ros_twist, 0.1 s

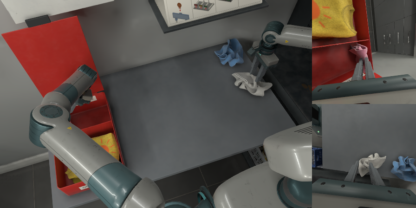R 626 -358 152, 0 0 -100, 100 1 0, 39. L 713 536 149, -1 60 -80, -1 80 60, 8. Base. Camera 2 270 1126, 54 -12 -83, -30 -95 -6

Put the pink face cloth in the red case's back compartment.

right_twist: {linear: {x: 0.000, y: 0.000, z: 0.000}, angular: {x: 0.00, y: 0.00, z: 0.00}}
right_gripper: {position: 0.039}
left_twist: {linear: {x: 0.002, y: -0.035, z: -0.063}, angular: {x: 0.00, y: 0.00, z: 0.00}}
left_gripper: {position: 0.004}
cmd_vel: {linear: {x: 0.000, y: 0.000}, angular: {z: 0.00}}
